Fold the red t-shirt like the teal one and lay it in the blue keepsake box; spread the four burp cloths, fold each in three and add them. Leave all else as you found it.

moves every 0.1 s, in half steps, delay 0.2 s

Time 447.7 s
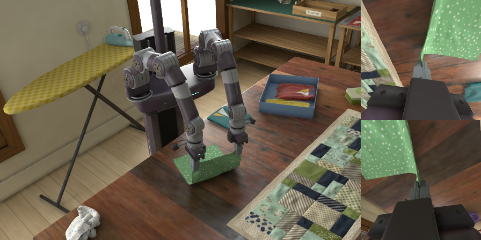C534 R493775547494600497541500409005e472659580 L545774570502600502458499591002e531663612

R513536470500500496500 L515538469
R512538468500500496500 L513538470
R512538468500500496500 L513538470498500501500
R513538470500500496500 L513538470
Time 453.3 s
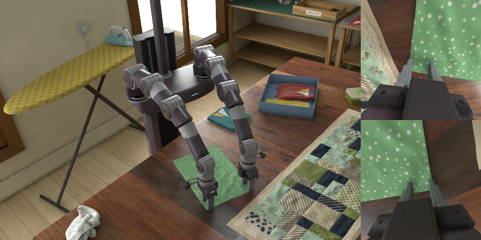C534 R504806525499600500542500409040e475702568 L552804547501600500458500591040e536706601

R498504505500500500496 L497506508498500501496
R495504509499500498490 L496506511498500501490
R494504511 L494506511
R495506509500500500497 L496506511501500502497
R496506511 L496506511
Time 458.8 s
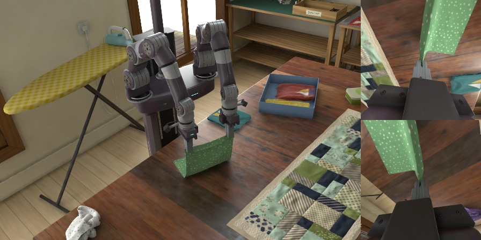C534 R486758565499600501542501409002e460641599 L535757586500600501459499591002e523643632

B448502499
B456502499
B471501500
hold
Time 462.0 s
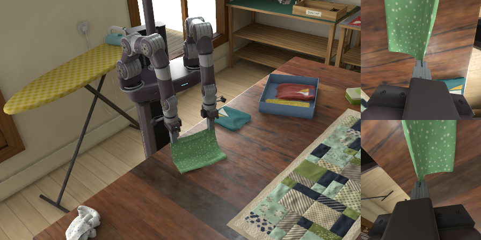C534 R467780607500600500542500409002e457654618 L515779629500600500459500591002e511655648

R485542531 L485542531
R486540528e505522498 L486540528e496534476
R489536525e514536498 L489536525
R492534521e518534492 L492534521500500500500
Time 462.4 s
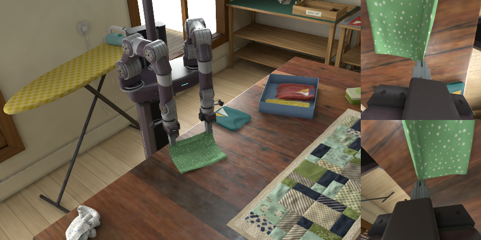C534 R464788613500600500542500409002e459660618 L512786635500600500459500591002e510661646

R492532517e515532493 L493530519e499520494
R494518511 L495518513e498518490
Le499508494
hold
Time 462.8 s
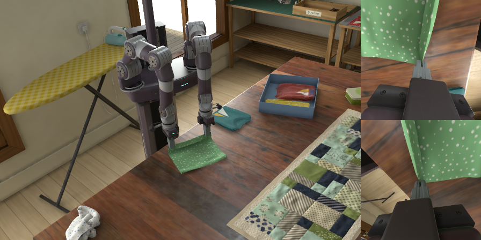C534 R462796617499600500542500409002e463669617 L511795640500600500459500591002e510668642

hold
hold
hold
hold
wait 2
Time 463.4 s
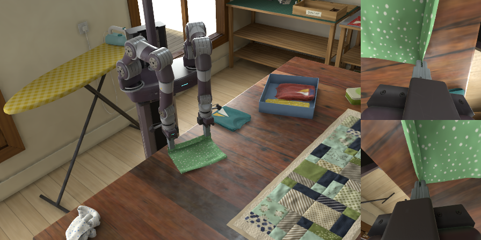C534 R462796618500600500542500409002e463668617 L510795640500600500459500591002e510668642

R505482491495500494500 L503482492493500499500
R509466481489500490500 L509466481485500496500
R511464475485500487500 L512464473480500496500
R512470473485500487500 L514470472480500496500
R514478467485500487500 L515478469479500496500
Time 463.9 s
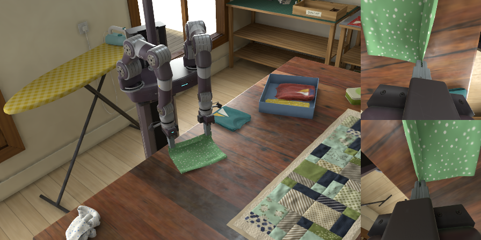C534 R464791614506600494542492409002e460664618 L512790636502600492459508591002e510664644

R517484464483500486500 L515482465479500496500
R517490464483500486500 L516488462479500496500
R516492462483500486500 L518492461478500495500
R516496462481502487500 L519498463477500493500
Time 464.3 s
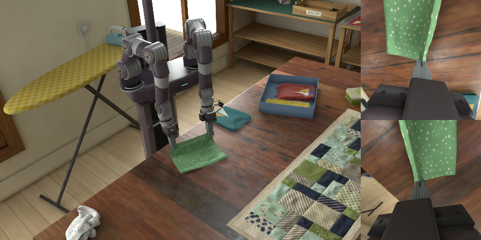C534 R467788607516597483540478411002e457662617 L515786629504597477459522588002e512661646

R518502461480502485500 L517504464477500493500
R518508461481500487500 L518508461478500495500
R516512462484500488500 L517512464480500496500
R514516467484500489500 L516516467482498495500
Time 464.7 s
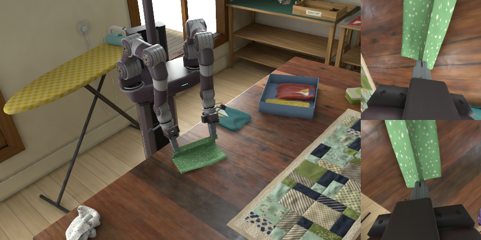C534 R471788598525592470537463415002e456665615 L519787621508592462461538584002e513665646

R513518470488500492500 L513518470485498496500
R512518473490500493500 L511518475489500496500
R510520478494500496500 L510520478492500497500
R508520483495500498500 L508520483
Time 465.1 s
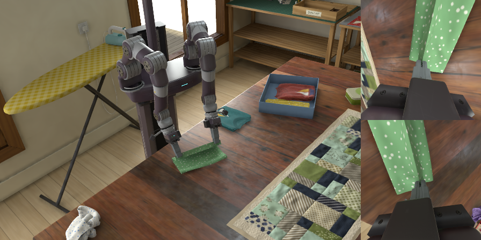C534 R474792592530588463535454418002e456670613 L522791614511588454461547579002e515670644

R505522487 L508522488
R504522489 L505522491
R504520494501502502500 L502522495
R501518497507502506500 L502518495507500501500
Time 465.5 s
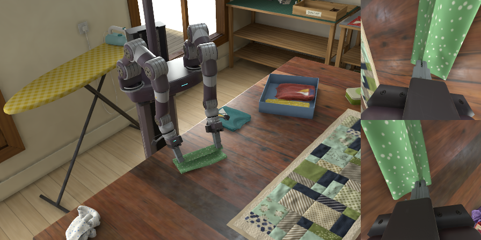C534 R475797588531587461534451420002e457676611 L524796611511587452461549578002e516676642

R501514497510500508500 L501514497514500502500
R501512497514500511500 L501510497519500503500
R501508497515500513500 L500510500520500504500
R498508501517500514500 L500506500520500506500
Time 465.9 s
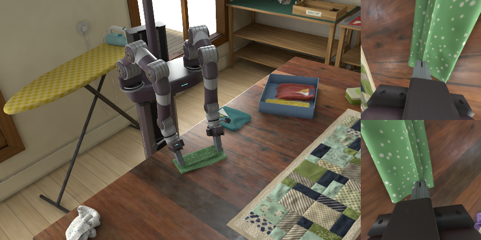C534 R476801587526591467536459416002e458679609 L524800609510591459461541582002e516679640

R498506501519500513500 L500506500522500505500
R499504503519500513500 L499506503524500505500
R501504502520500515500 L497506503525500506500
R499504503520500515500 L498504501523500507500
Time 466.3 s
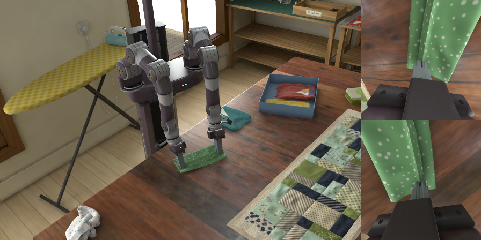C534 R476803587517596479539474412002e459678608 L524802609507596474459526588002e517679638

R500504500520500515500 L498504501525500506500
R498506501521500517500 L499506503527500506500
R500504500521500517512 L500504500527500506512
R501502497514500511500 L500502496518500505500
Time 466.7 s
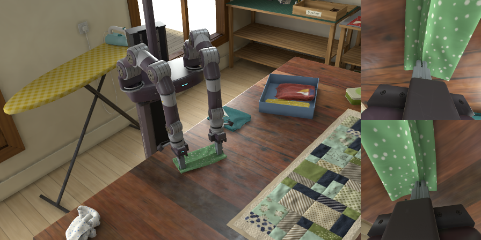C534 R476804587505600493541492409002e461679606 L524803609502600492459508591002e517680635

R504500494507500506506 L503500492507500501506
R503498492 L505498491500500500500
R503498492500500500508 L503498492500500500507
R504498494 L502500495
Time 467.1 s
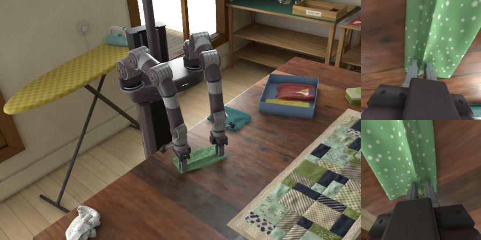C534 R477805585500600500542501409020e462681604 L525803608500600500458500591020e518682634

R504498494499500498506 L502500495500500500507
R504498494 L504498494
R502498495500500500508 L503498492498500501508
R502498495 L503498492
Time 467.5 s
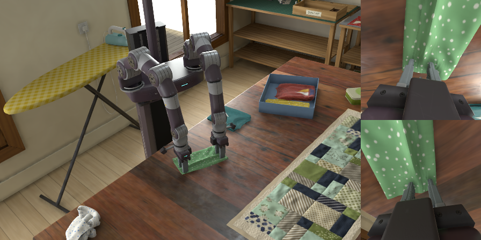C534 R478805584500600500541500409034e461682604 L526803606500600501458499591034e518683634

R502496495 L502496495
R504486494 L502486495
R503474492500500500497 L503476492500500500497
R503470492 L505472491
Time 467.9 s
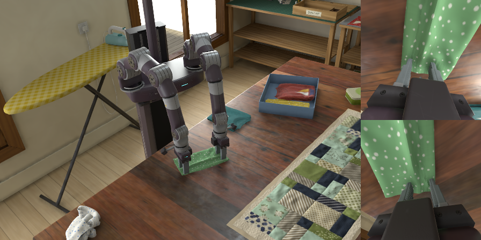C534 R478804582500600500542500409042e461681604 L526802604500600500458500591042e519682634

R503472492 L505472491
R505476491 L503476492
R505478491 L503478492
R502486495 L502486495
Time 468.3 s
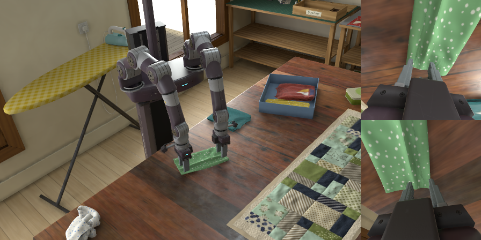C534 R479798580500600500542500409039e461677604 L527797602500600500458500591039e519679634

hold
hold
hold
hold
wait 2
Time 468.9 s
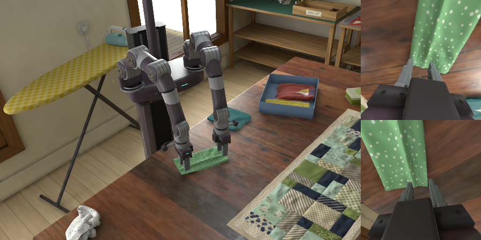C534 R480797579500600500542500409039e460676604 L528795601500600500458500591039e519678634

R501500502
hold
R499498503
hold
R502500504500500500503 L499500498500500500504
R509516505503500501500 L496516486503500501500
R516530506505500502500 L493530475505500502500
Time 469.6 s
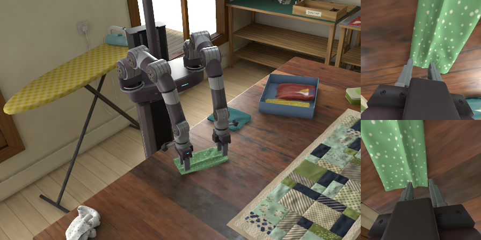C534 R480797579500600500542500409039e461676604 L528795601500600500458500591039e519678634

R513532505 L495532478505500502500
R503524503 L499524492
R499516503500500500500 L499516503
R499512503 L499512503
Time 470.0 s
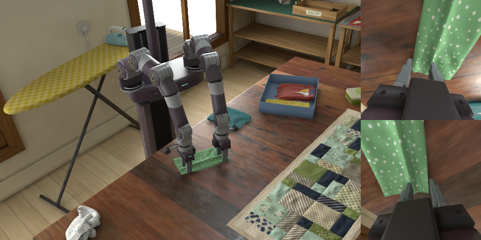C534 R482803580499600503542504409042e463683603 L527801597498600504458496591043e519686631

R499510503 L499510503
hold
R500502500 L499502503
hold
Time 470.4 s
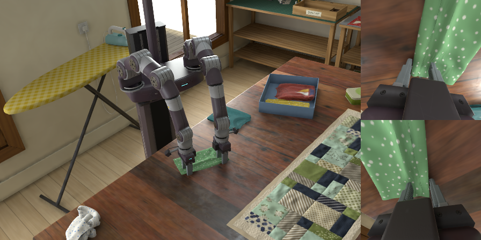C534 R482805580498600503542504409042e463685603 L527804597499600503458496591043e519688631

hold
hold
R498502501
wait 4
R498502505500500500496 L498502505500500500495
R495502509500500500490 L495502509500500500491
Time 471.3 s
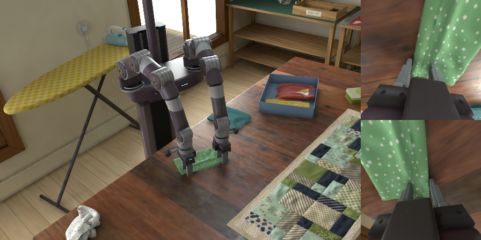C534 R482805580498600504541504409042e463685603 L527804597499600503458496591043e519688631

R496502511500500500490 L494502511
R495502509499500498490 L496502511500500500495
R495502509 L497502508
R495502509500500500490 L497502508498500501496
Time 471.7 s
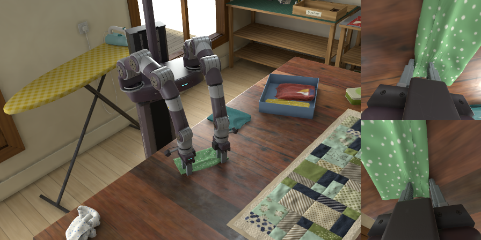C534 R482805581498600503541504409042e463685603 L526804598499600504458496591029e518688631

R497504508500500500492 L497502508
R497504508500500500490 L497504508500500500495
R497504508 L495502509
R497504508500500500495 L497504508500500500496
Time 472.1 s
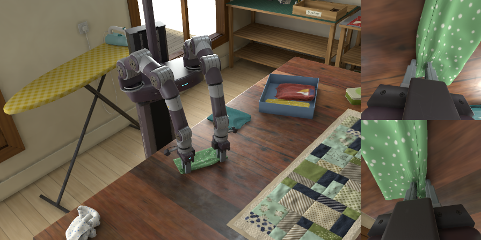C534 R481805583499600503542504409021e463684604 L526804599498600503458496591020e518687632

R495504509 L497504508
R495504509500500500495 L497502508500500500495
R495504509 L496502511
R496504511500500500494 L498504510500500500493
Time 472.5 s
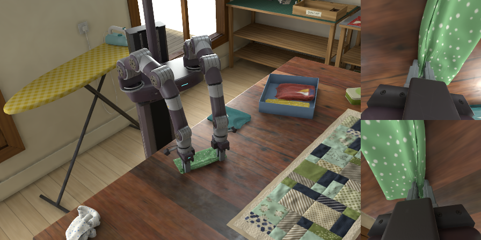C534 R481805583499600503542503409012e463684604 L526804600499600503458496591013e518686632

R494504511500500500494 L496502511500500500493
R494506511 L496504511
hold
hold
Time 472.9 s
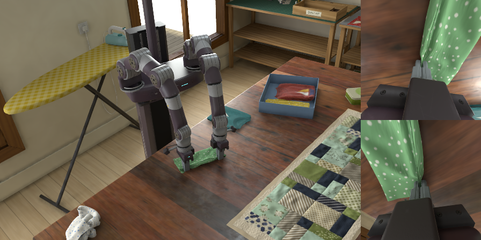C534 R481805584499600502542502409005e463683604 L525804601499600503459497591005e518686632

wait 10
R494502507 L500500509
R492480512500504500500 L498478514499504498500
R493456519498506501500 L496454520497506499500
R492440521496508500500 L494440520495508498500
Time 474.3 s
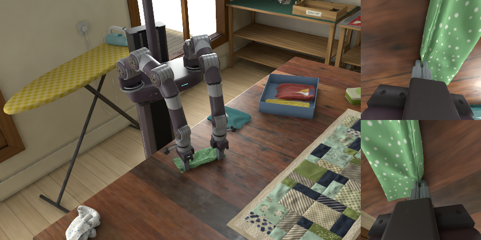C534 R480805585499600503542503409005e463683604 L525804602499600503459497591005e518686632

R490438522496510500495 L492438517495510498500
R487438519497510499500 L492440510499512498500
R484440518500512500500 L491440504500512500500
R482442519501512502500 L489440500500512500500
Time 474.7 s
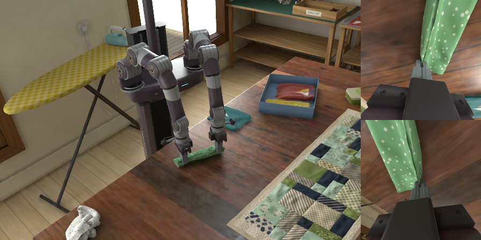C534 R479793589500600500535500406003e461668609 L523792605500600500465500594004e516671636

R481442522501514502500 L488440499500512500500
R483444521500514500500 L490442498502512499500
R485448520500514500500 L493446499502514499500
R489454520503520501500 L497452499500522500500
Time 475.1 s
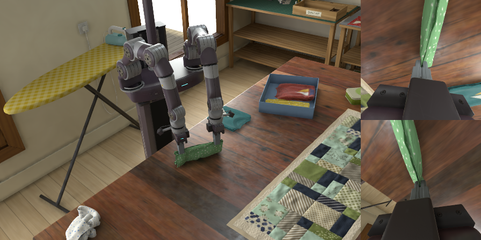C534 R475781593500600499527499404003e457657614 L521780605500600499473501596004e514661640

R495458524503528501500 L503456497500528500500
R503460531500532500500 L507460497500532500500
R510460537500534500500 L511462495500532500500
R517462543502534499500 L515462493500532500500
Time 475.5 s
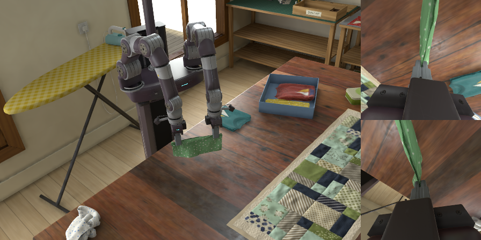C534 R474772596500600500514500401003e455651618 L521771605500600500487500599004e513656643

R524464548502532499500 L518464492502534499500
R530468552502532499500 L523466488500534500500
R533470555502534499500 L526468489500532500500
R540472559502534499500 L528472490500532500500
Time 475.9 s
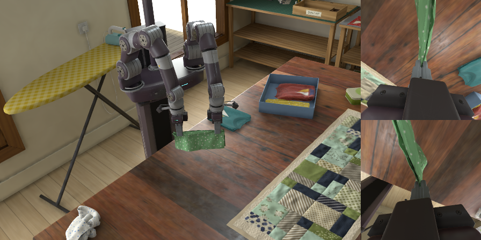C534 R478763606500600499487499401003e455642628 L524762603500600500514500599004e515651645

R540476559502530499500 L530476489499530498500
R526486539502520499500 L519486494499518498500
R509494516 L505494498
hold
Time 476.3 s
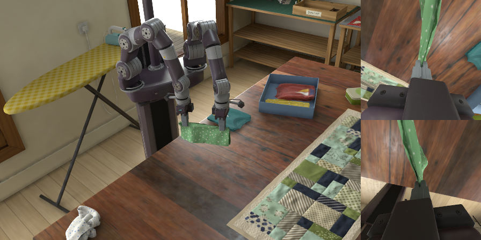C534 R486758617500600499465499406003e457639636 L530757600500600500535500594004e517650646

R498500501
L500498500500500500500
hold
hold
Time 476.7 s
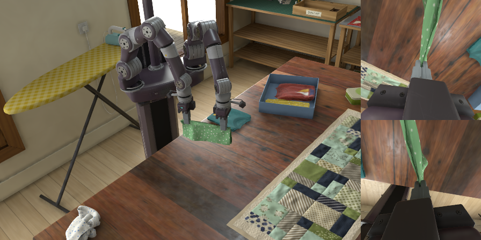C534 R486758617500600500463500407003e457639636 L530757600500600500536500593004e517650646

hold
hold
hold
hold
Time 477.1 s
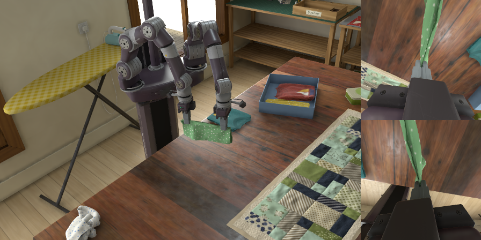C534 R486758617501600500464500407003e457639636 L531757600500600500537500593004e517650646

hold
hold
hold
hold
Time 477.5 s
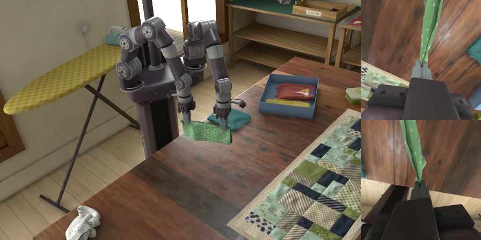C534 R486758617501600500463500407003e457639636 L531757600500600500537500593004e517650646

hold
hold
hold
hold
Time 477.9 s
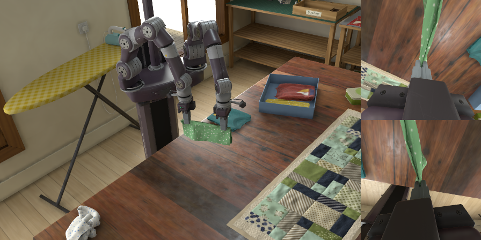C534 R486758617501600500464500407003e457639636 L531757600500600500537500593004e517650646

hold
hold
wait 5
B499504500
B497510500
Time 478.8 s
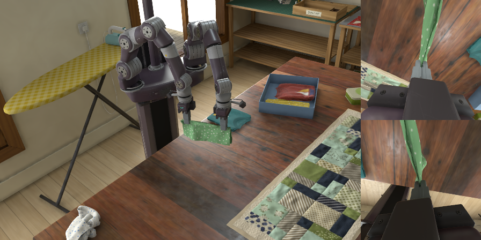C534 R486758617501600500464500407003e457639636 L531757600500600500537500593004e517650646

B496517500
B495523500
B493529500
B491535500
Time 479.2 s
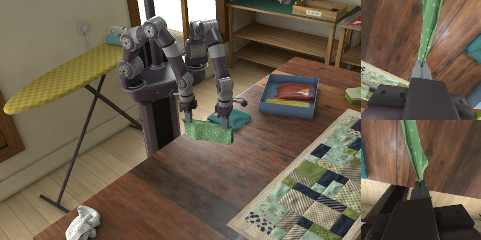C534 R491758621501600500463500407003e462639640 L535757604500600500537500593004e522650650

B490540500
B489545500
B487550500
B486555500
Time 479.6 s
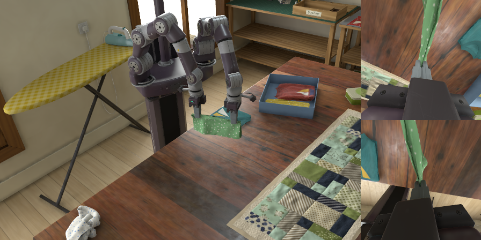C534 R501758631501600500463500407003e471639648 L546757613500600500537500593004e531650658

B486559500
B485563501
B483566501
B483568500
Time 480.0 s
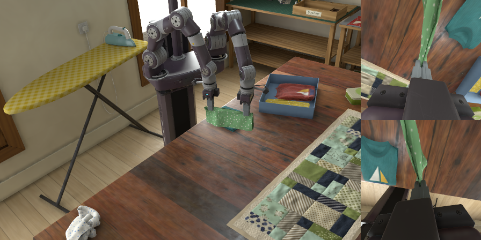C534 R523758649501600500464500407003e493639667 L567757631500600500537500593004e554650678

B482571500
B482572500
B482573500
B482573500
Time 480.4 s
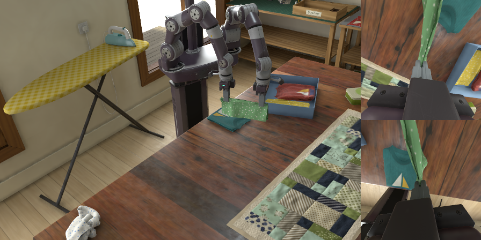C534 R546758669501600500464500407003e516639688 L590757652500600500537500593004e577650698

B482574500
B482574500
B482573500
B482571501
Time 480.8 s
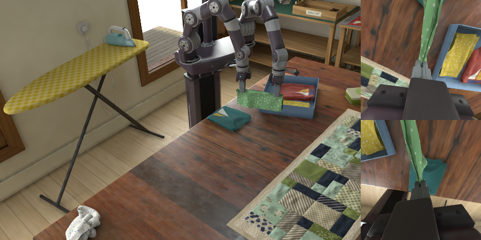C534 R570758690501600500464500407003e540639708 L614757672500600500537500593004e601650719

B483567501
B484565500
B485561500
B486558500
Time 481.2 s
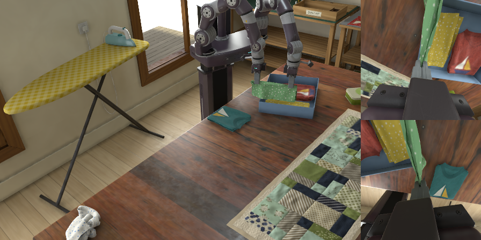C534 R590758708500600500464500407003e558639723 L634757690500600500536500593004e618650734

B487553500
B488549500
B489544500
B491538500
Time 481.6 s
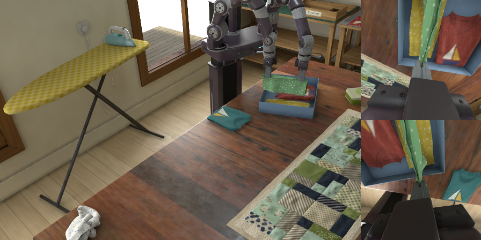C534 R610758725500600500464500407003e581639743 L655757708500600500536500593004e641650754

B492532500
B493527500
B495521500
B497514500
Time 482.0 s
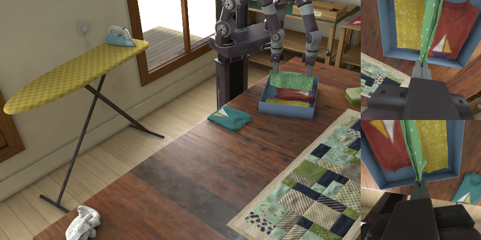C534 R621758735500600500464500407003e592639753 L666757717500600500536500593004e652650763

B498507500
hold
hold
hold
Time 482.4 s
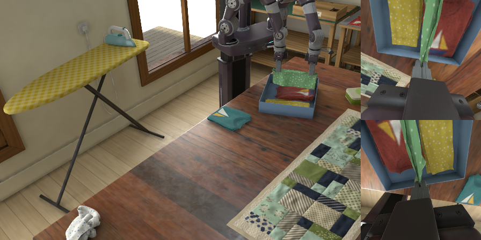C534 R625758737500600500464500407003e595639756 L669757720500600500536500593004e655650766

hold
hold
R499498503 L499498503500500500500
hold
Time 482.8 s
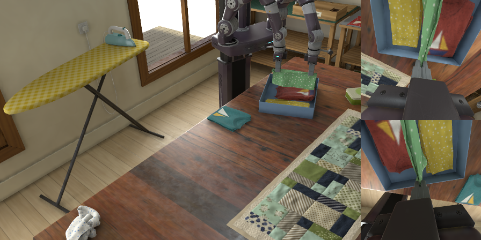C534 R624758737501600500464500407003e595639756 L669757720500600500536500593004e655650766

L498498501
hold
hold
hold
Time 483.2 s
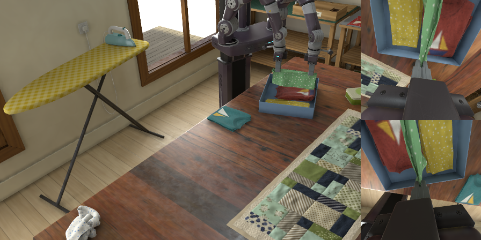C534 R624758737500600500464500407003e595639756 L668757720500600501537500593004e655650766

hold
hold
R494526505 L495524504
R491550509 L491550509
R491558509 L491560509
